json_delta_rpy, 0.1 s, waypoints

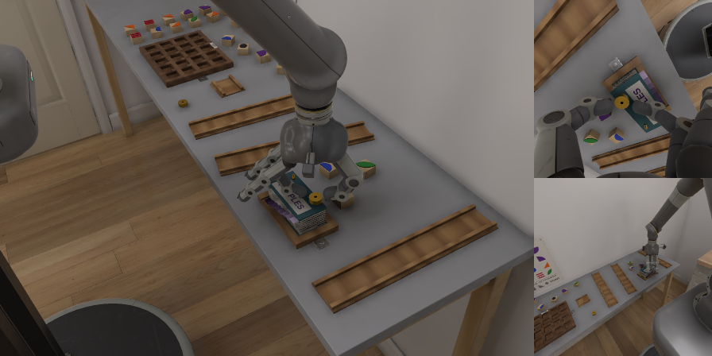R 586 -216 72, 0 0 -100, -84 55 0, 30, tips 0 -28 158, 30 125 156, 0 25 160, -30 125 156. Camera 297 -844 723, 23 72 -66, 93 -36 -7

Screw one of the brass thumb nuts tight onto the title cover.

{"arm": {"position": {"x": -0.3, "y": -0.2, "z": -0.1}, "rotation": {"roll": 0.0, "pitch": 0.0, "yaw": 5.2}, "grip": 0.12, "thumb": {"thumb_x": 0.0, "thumb_y": 6.8, "thumb_z": 0.0}, "index": {"index_x": 0.0, "index_y": 0.4, "index_z": -0.2}, "middle": {"middle_x": 0.0, "middle_y": -5.2, "middle_z": 0.0}, "ring": {"ring_x": 0.0, "ring_y": -0.1, "ring_z": 0.1}}}
